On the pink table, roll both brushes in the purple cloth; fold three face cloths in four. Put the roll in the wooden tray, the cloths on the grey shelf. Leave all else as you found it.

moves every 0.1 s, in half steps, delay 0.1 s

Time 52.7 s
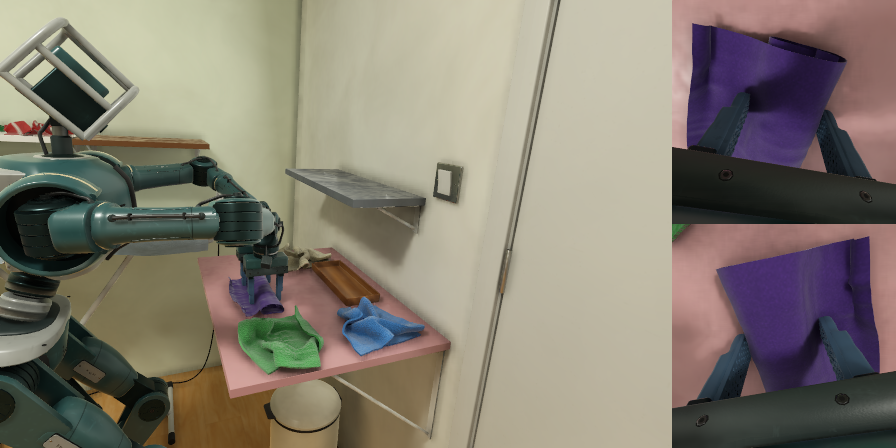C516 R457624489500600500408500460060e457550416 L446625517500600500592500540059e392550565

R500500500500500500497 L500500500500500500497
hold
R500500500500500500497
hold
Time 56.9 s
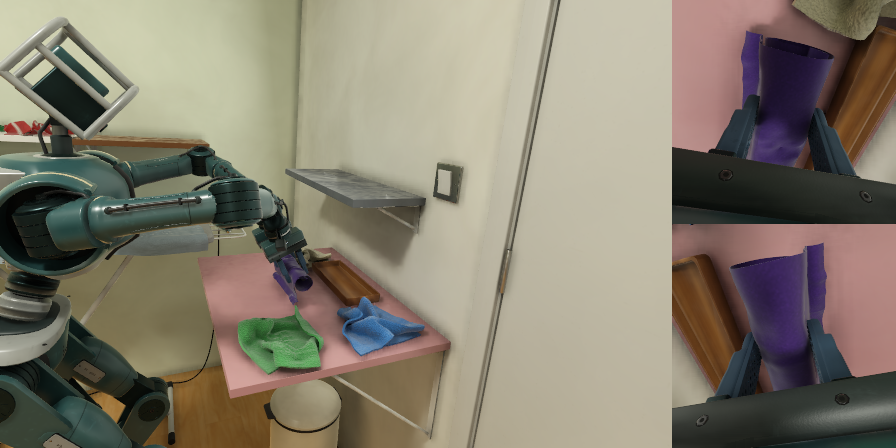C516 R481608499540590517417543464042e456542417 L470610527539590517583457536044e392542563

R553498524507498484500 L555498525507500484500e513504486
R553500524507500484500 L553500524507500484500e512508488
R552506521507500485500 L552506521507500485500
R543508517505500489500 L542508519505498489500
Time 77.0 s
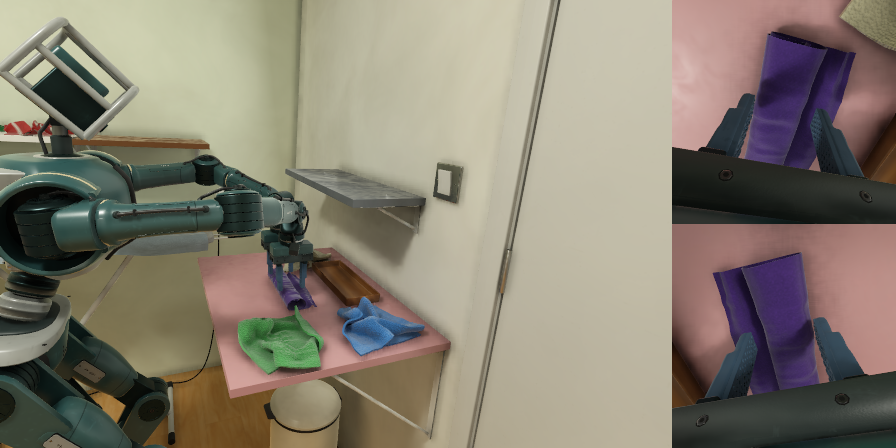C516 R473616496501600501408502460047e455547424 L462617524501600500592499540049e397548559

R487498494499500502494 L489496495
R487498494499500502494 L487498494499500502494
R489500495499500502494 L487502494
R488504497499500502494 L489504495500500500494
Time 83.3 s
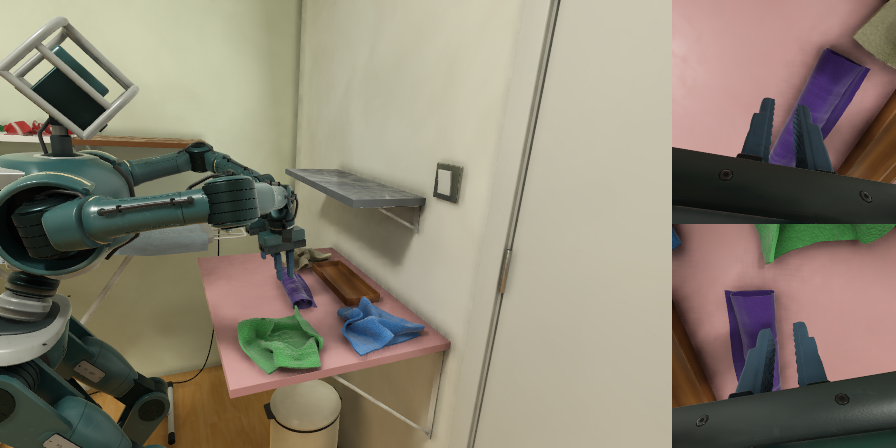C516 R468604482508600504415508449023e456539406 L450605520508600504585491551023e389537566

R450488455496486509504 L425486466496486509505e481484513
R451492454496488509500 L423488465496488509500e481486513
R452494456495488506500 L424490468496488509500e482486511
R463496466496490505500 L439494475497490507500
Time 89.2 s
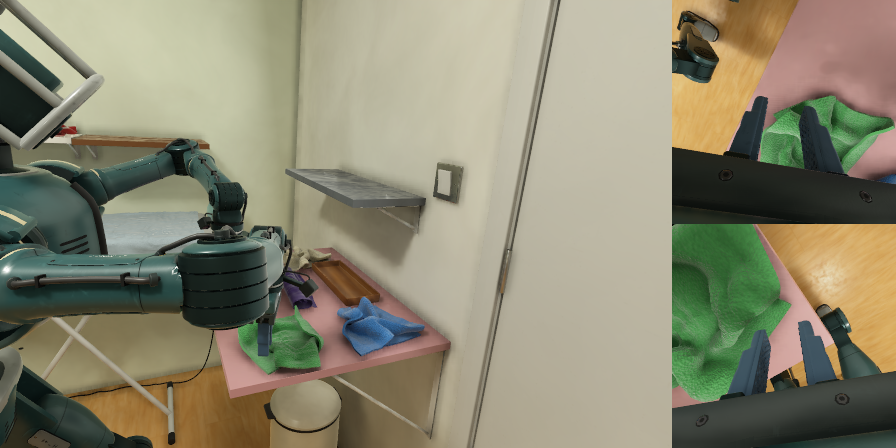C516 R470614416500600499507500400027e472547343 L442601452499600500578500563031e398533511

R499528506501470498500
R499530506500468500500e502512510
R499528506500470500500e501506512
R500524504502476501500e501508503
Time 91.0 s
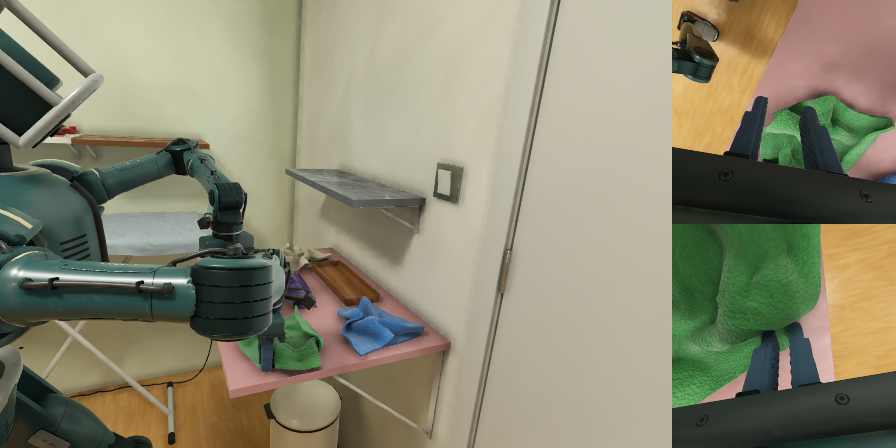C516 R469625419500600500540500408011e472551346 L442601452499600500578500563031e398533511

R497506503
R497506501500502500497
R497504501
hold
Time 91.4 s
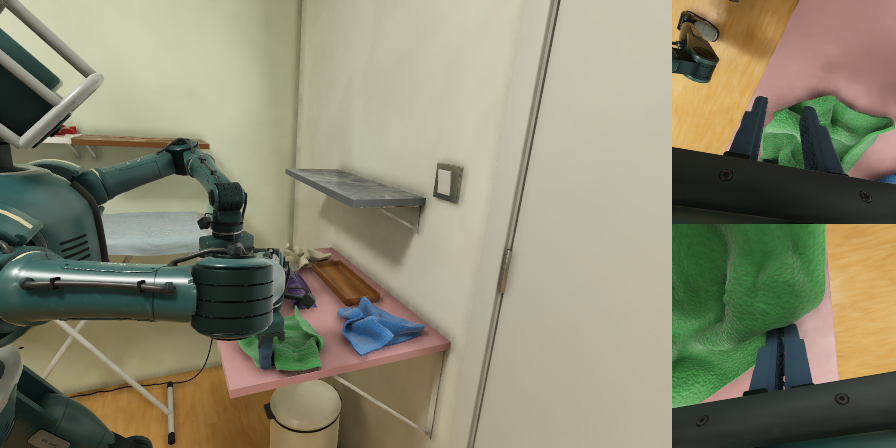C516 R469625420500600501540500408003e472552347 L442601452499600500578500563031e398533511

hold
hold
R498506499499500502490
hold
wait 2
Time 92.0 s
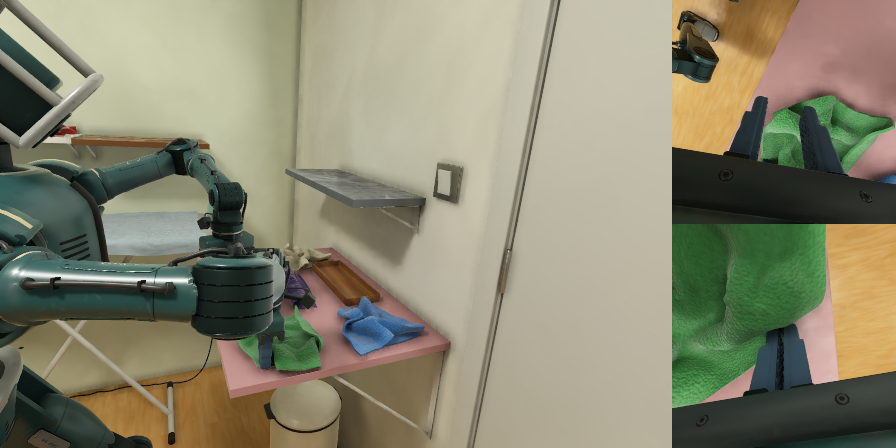C516 R469625420500600500540500408003e472552347 L442601452499600500578500563031e398533511

R496498494500504500500
R494492484500508500500
R493484473499512502500
R496480465499514502500
R498482460500514500500
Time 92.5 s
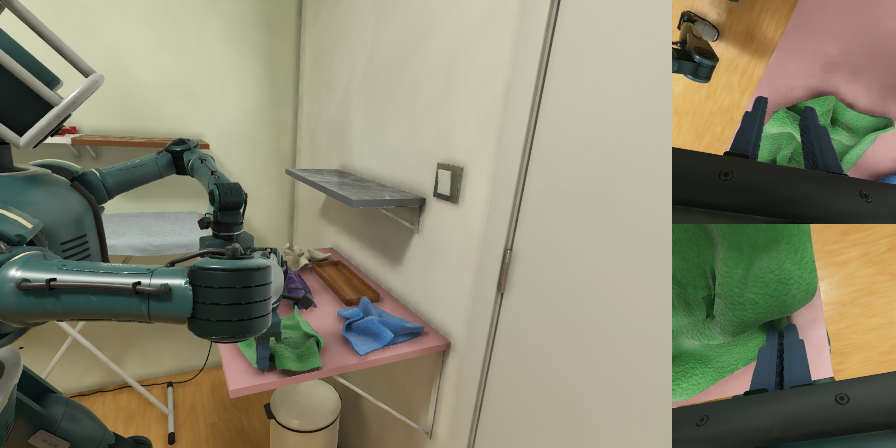C516 R468623416500600500534500406003e472550341 L442601452499600500578500563031e398533511

R499486458500514500500
R503488455500514500500
R505490454498514499500
R505494454498514499500e488488457
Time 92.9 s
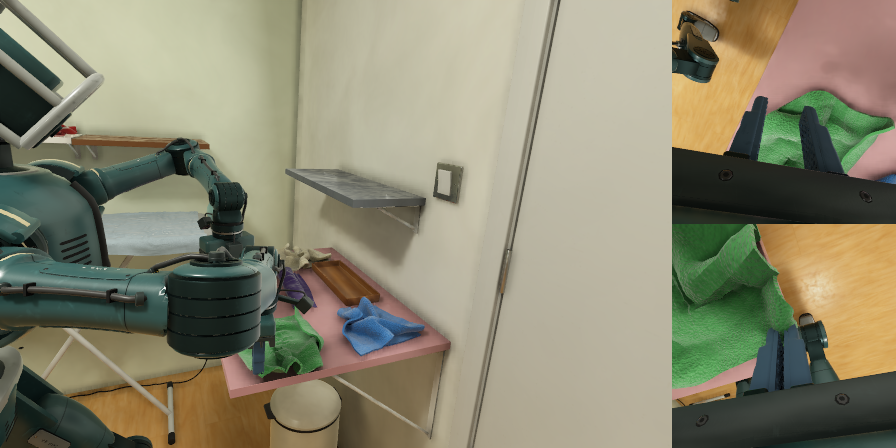C516 R468620406500600501525500403003e470549331 L442601452499600500578500563031e398533511

R507496455500514500500
R507498455499514502500
R509500456499514502500
R507500464500512500500
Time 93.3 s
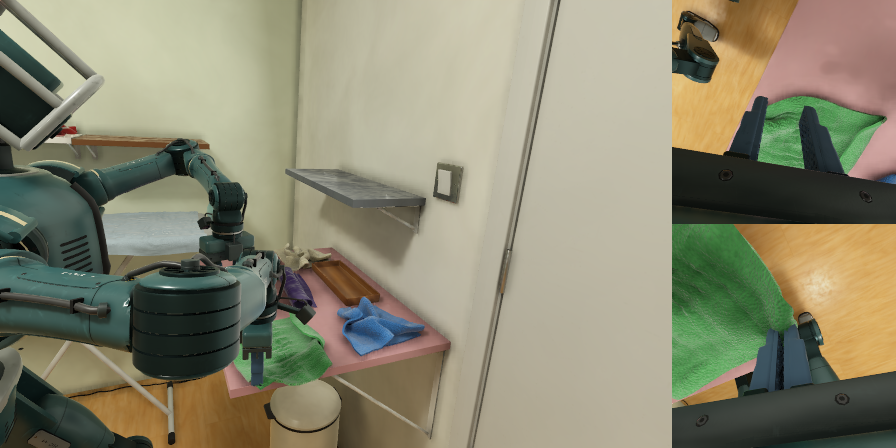C516 R470619396500600500515500401003e467548322 L442601452499600500578500563031e397533511

R506500476500508500500
R503500488498504499500
hold
hold
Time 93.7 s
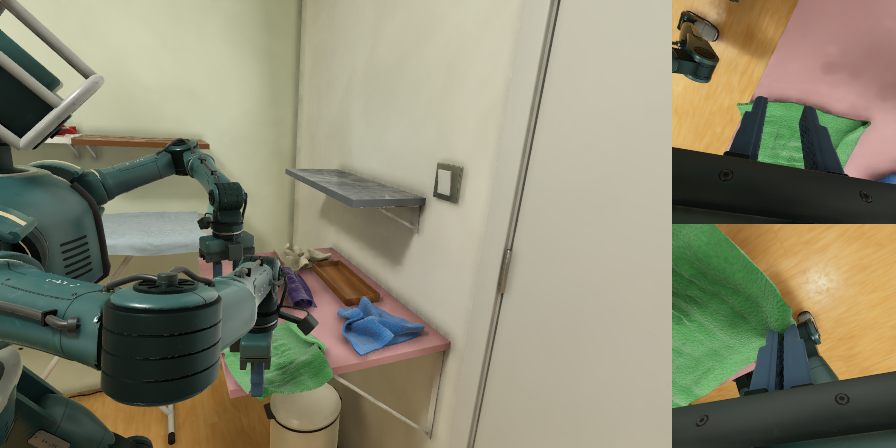C516 R471619392500600500510500400003e466548319 L442601452499600500578500563031e397533511

hold
hold
L500504489500506500500
L499510478500514500503
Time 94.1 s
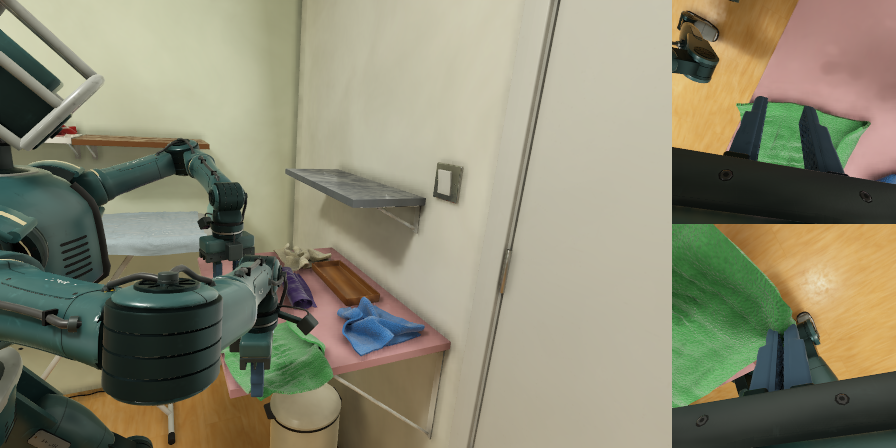C516 R471619392500600500510500400003e466548319 L442602452499600500579500562031e398533511

L500518467500524500500
L499524462500530500503
L499530462500532500500
L499532462498532499500
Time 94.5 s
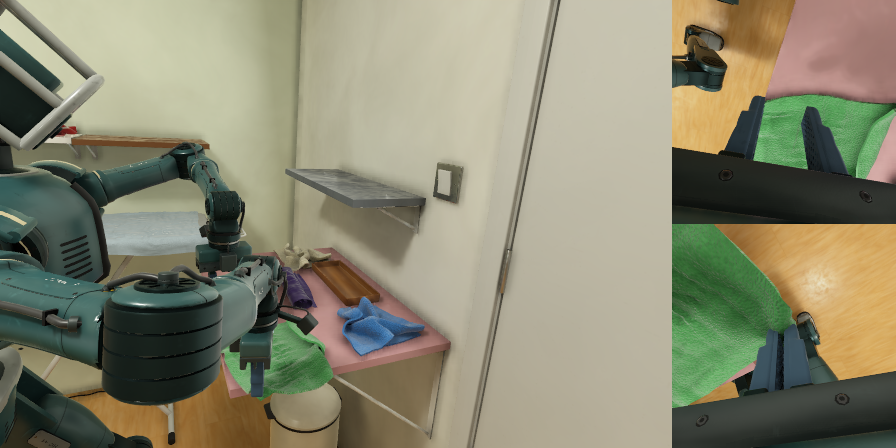C516 R471619392500600500510500400003e466548319 L442607444499600500590500544035e404536506

L498536466498532499500
L497538468501532498500
L498542471501532498500e523516478
L497546472500530500503
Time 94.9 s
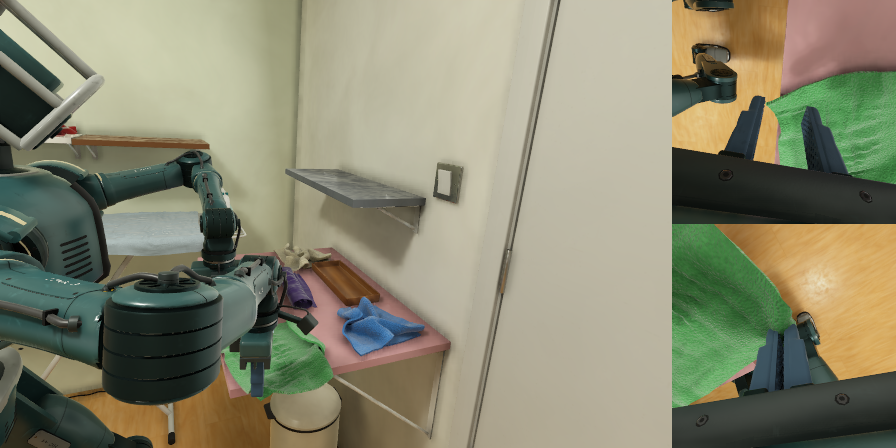C516 R471619392500600500510500400003e466548319 L441615437500600500598500521035e409541502

L497544481500524500500
L498540490500516500500
L499534497500508500500
L500528500
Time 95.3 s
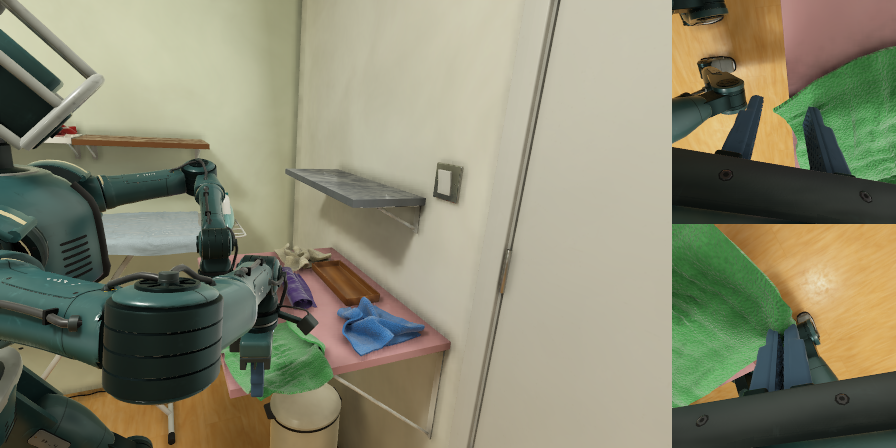C516 R471619392500600500510500400003e466548319 L441624434500600501600500508038e412546499

L500520500
L500510500
L500504500
hold
L500504500
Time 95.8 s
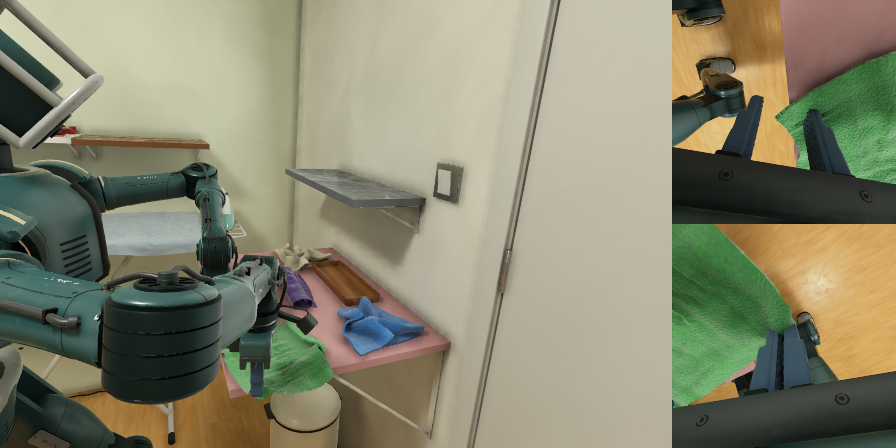C516 R471619392500600500510500400003e466548319 L441626434500600500600500508038e412547499

hold
L500504500499500502494
L502504501
L502504501500500500492
L504504502500500500500
L504504502499500502494
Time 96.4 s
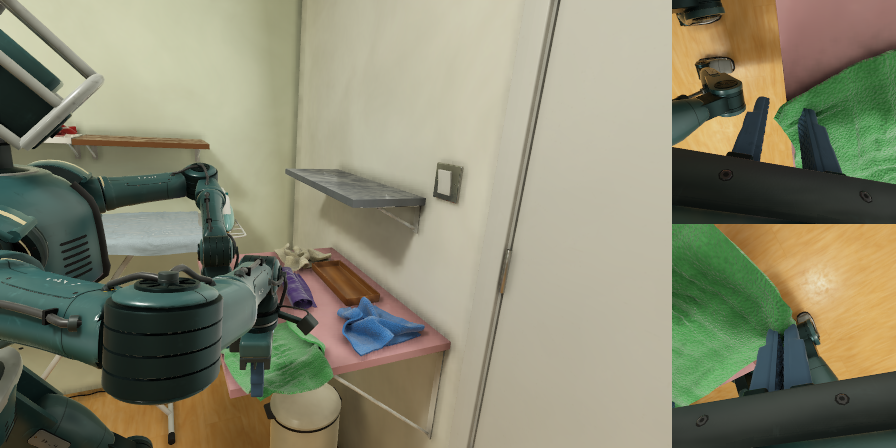C516 R471619392500600500510500400003e466548319 L442626434501600500600499508027e412547499

L504504500
L504504502499500502495
L504504500
L504504500502500501494
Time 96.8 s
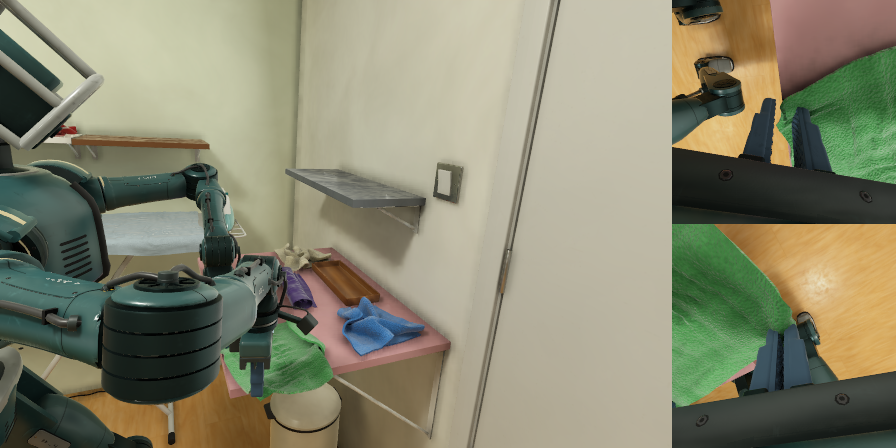C516 R471619392500600500510500400003e466548319 L443626434500600500600500508016e412548499

L506504501
L504504502499500502497
L505504502
L504504502
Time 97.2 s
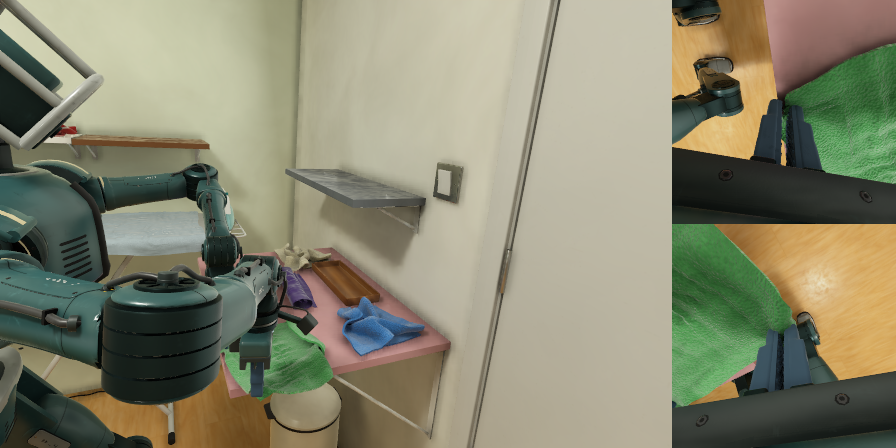C516 R471619392500600500510500400003e466548319 L444626434500600500600500508005e412548499

L504504502
hold
hold
L502504501500498500495
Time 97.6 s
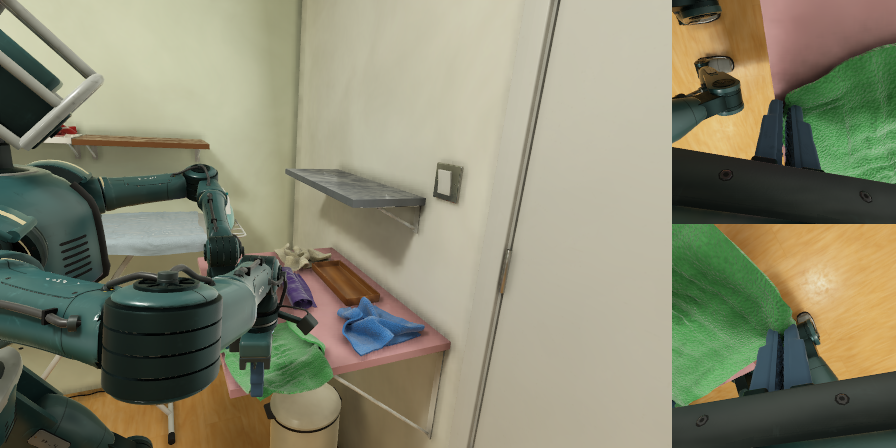C516 R471619392500600500510500400003e466548319 L444626435500600499600500508005e413548498

hold
L500504500502500501500
hold
L499504502
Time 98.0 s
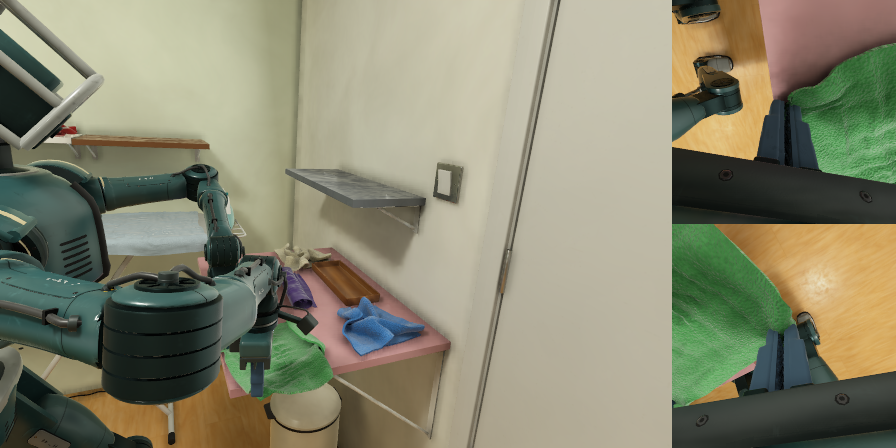C516 R471619392500600500510500400003e466548319 L444626435500600500600500508003e413548498

hold
hold
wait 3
R500492504502502501500 L502488505500502500500
R499480508502504501500 L503470512500506500500e492480507
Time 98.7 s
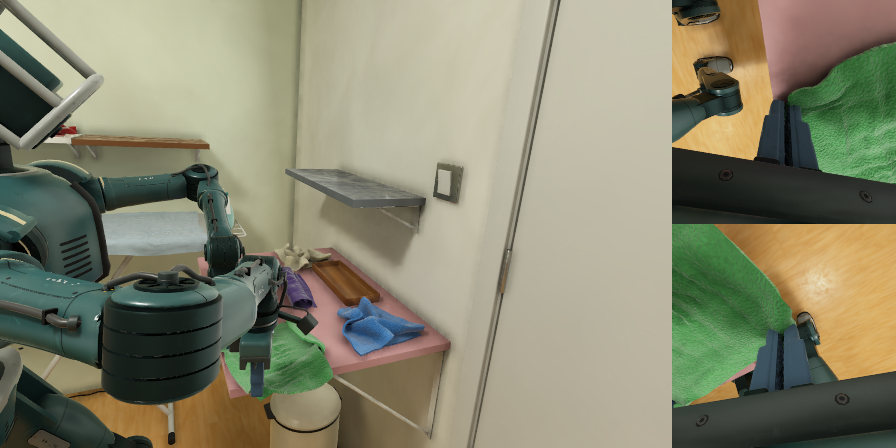C516 R471618392500600500510500400003e466548319 L445625435500600500600500507003e412547499

R495466515500504500500 L505450518500510500500e485466513
R493456521498504499500 L505436524500514500500
R493450525500506500500 L505430528500516500500
R492446527 L504428530500516500500
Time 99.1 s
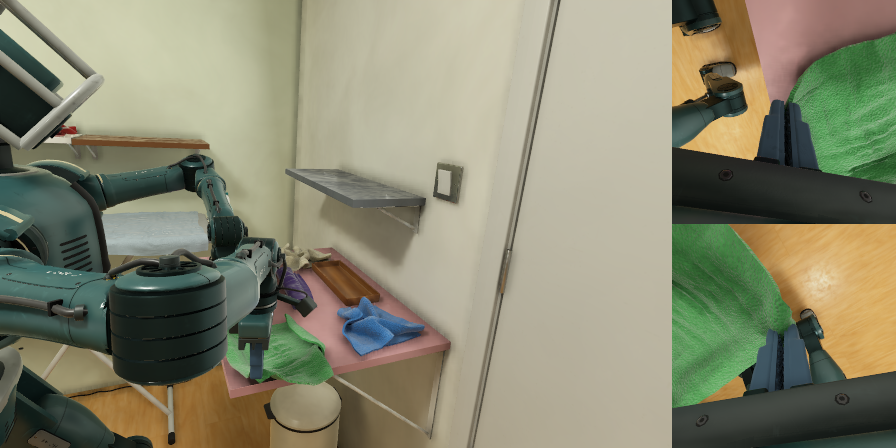C516 R469609396500600500506500400003e466544322 L446613440500600500600500498003e408540502

R491444529500502500500 L502432534500514500500
R490440533 L501434538500514500500
R489438534500502500500e502464534 L497434540502516501500e469468521
R488436536e500460533 L497432540502516501500e468468518
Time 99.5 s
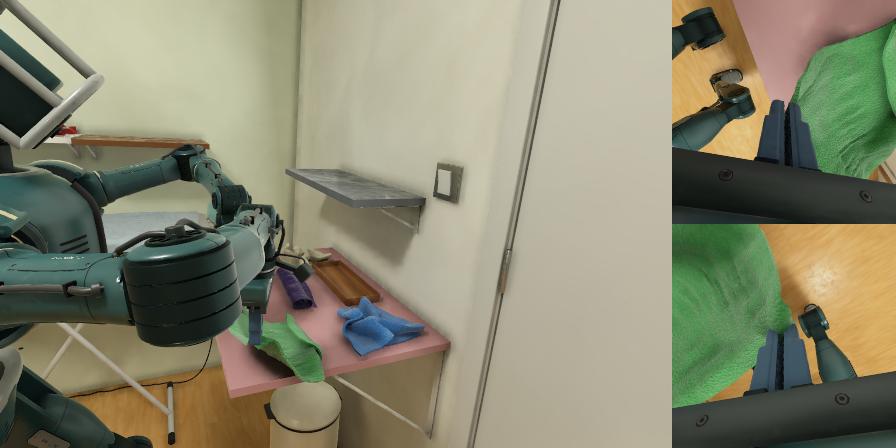C516 R467597403500600500505500400003e467538328 L446598448500600500599500487003e402534508

R490434533500502500500 L494432537500514500500e468474518
R488434532 L493434534500514500500e470478517
R488434527 L491432529500512500500e473476512
R487434523500502500500 L489434524502510501500e474474508
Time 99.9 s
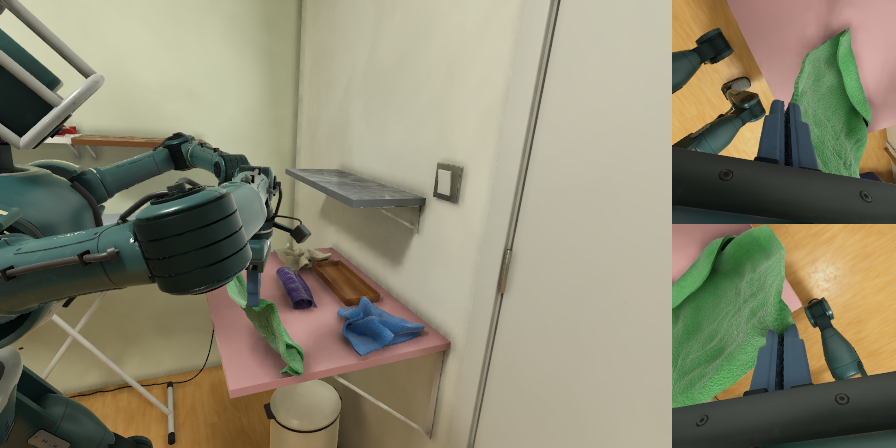C516 R464582410500600500505500400003e467530335 L444583455500600500597499477003e395529511

R483432519 L483432519
R476432513 L477432516500504500500
R471430511 L475430513500504500500
R470432508 L472432509
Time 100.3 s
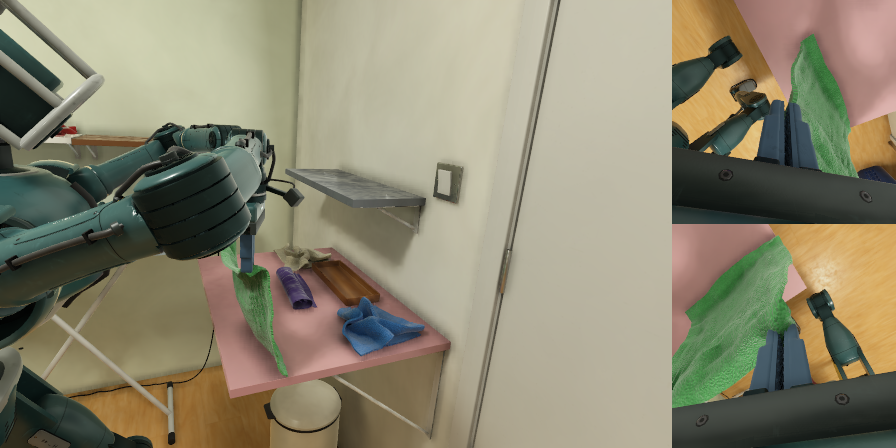C516 R459567413500600500505500400003e465523339 L440568459501600500596499473003e389523513

R474444504e485468509 L476444505499502502500
R481460503 L482462501
R491478500 L491480500500502500500e490486498
L497494501
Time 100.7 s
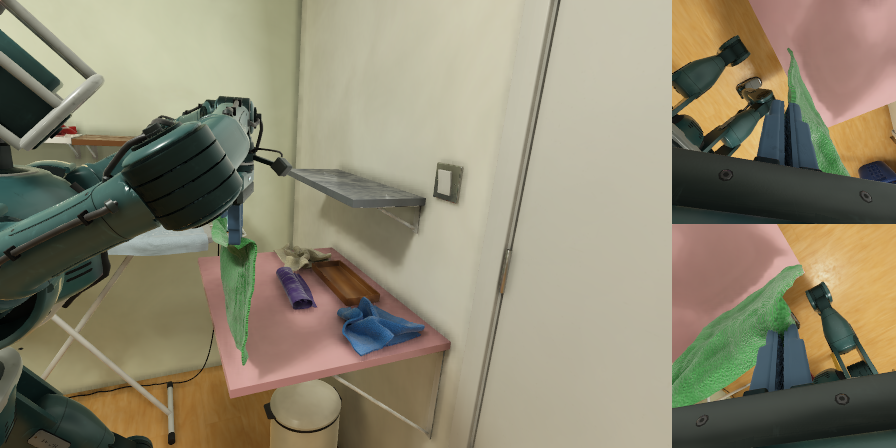C516 R455558414500600500505500400003e462518341 L436559459500600500596500472003e386520513

hold
hold
hold
hold
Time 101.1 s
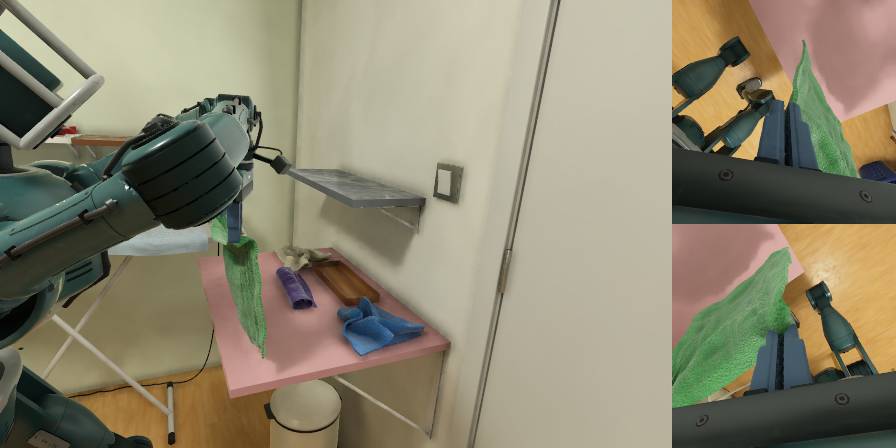C516 R455558414500600500505500400003e462518340 L436559459500600500596500472003e386519513

hold
hold
hold
hold
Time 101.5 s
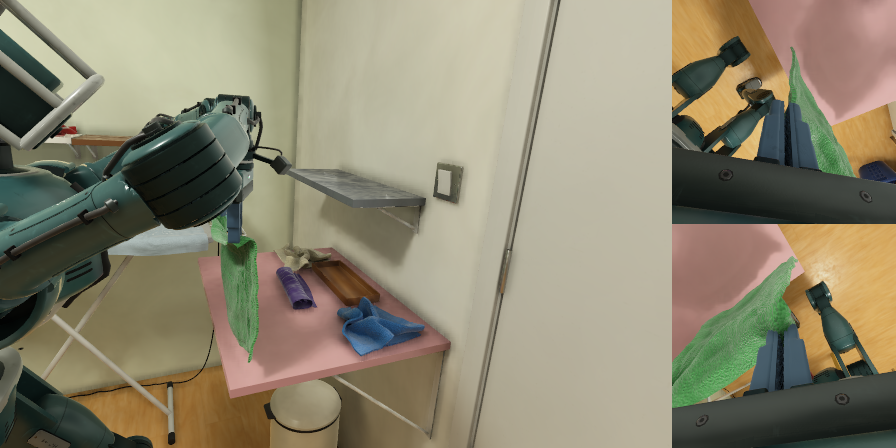C516 R455558414500600500505500400003e462518340 L436559459500600500596500472003e386520513

hold
hold
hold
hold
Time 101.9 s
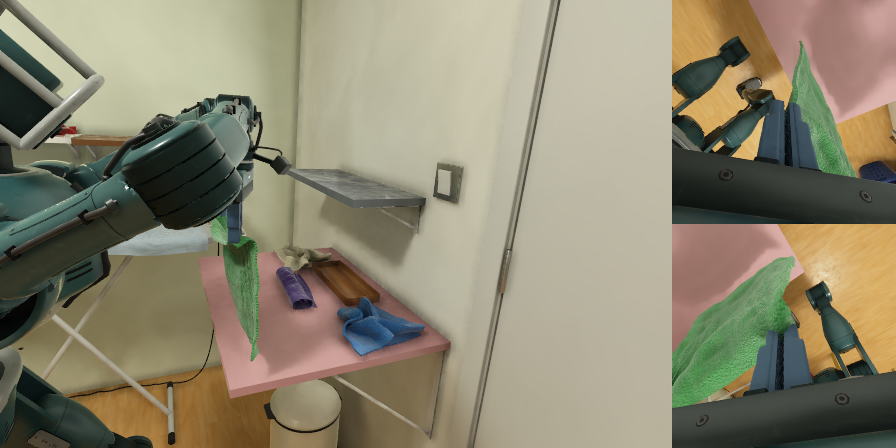C516 R455558414500600500505500400003e462518340 L436559459500600500596500472003e386520513

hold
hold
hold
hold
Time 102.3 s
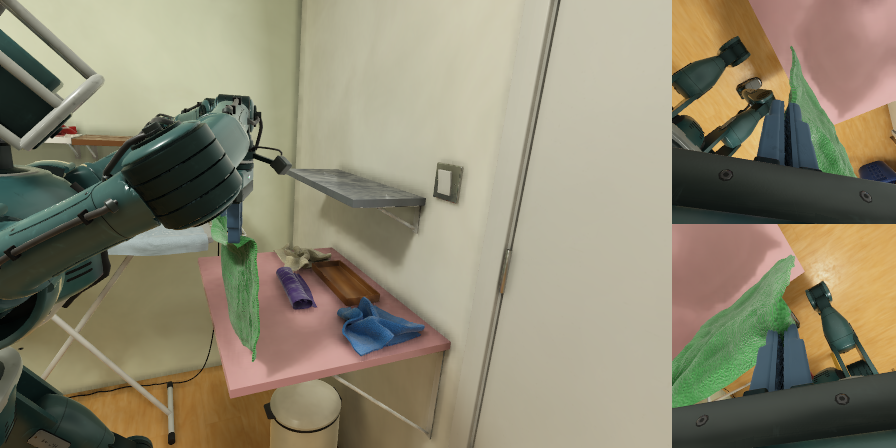C516 R455558414500600500505500400003e462518340 L436559459500600500596500472003e386520513

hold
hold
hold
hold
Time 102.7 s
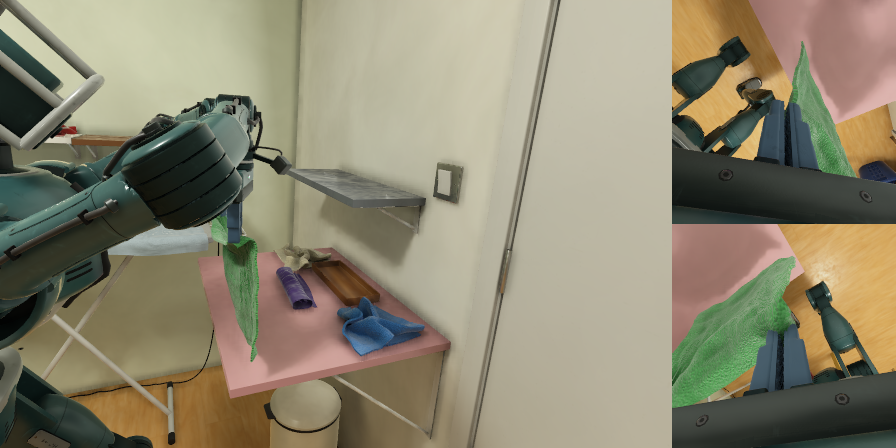C516 R455558414500600500505500400003e462518340 L436559459500600500596500472003e386520513

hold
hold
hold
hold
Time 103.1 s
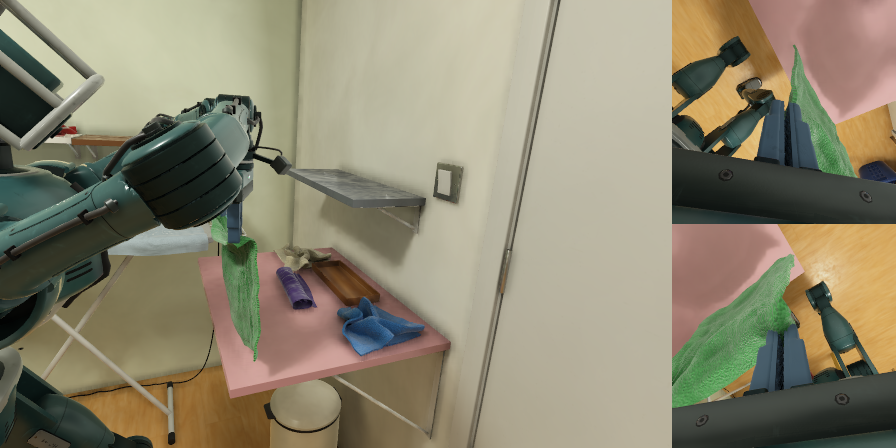C516 R455558414500600500505500400003e462518340 L436559459500600500596500472003e386520513

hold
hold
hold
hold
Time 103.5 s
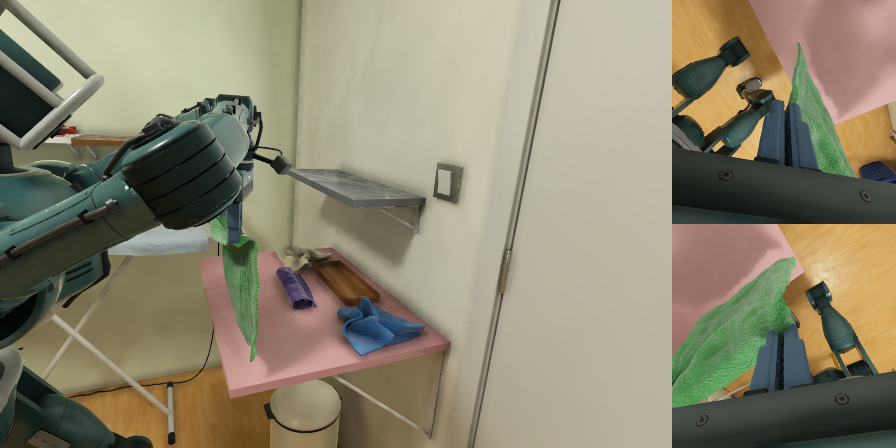C516 R455558414500600500505500400003e462518340 L436559459500600500596500472003e386520513

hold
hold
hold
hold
